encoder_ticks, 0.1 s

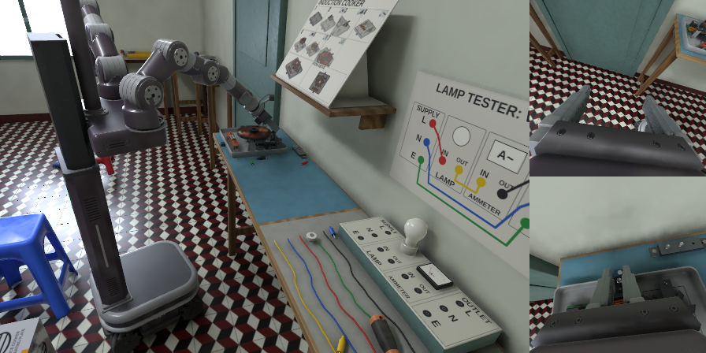R joints -18 51 52 24 117 -28 88, 694 -76 72, 68 -21 -70, -31 -95 -1, 20. L joints 92 45 -2 123 68 53 16, 216 505 141, 74 -13 -66, -19 -98 -2, 94. Torso joints 735. Base. Camera -214 -1205 603, 53 70 -49, 81 -58 5
1841,2633,2640,2319,3374,1734,3048,20,3094,2558,2024,3453,2816,2652,2227,94,735,0,0,2048

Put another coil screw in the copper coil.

1834,2541,2700,2355,3365,1730,3065,20,3094,2558,2024,3453,2816,2652,2226,94,735,0,0,2048
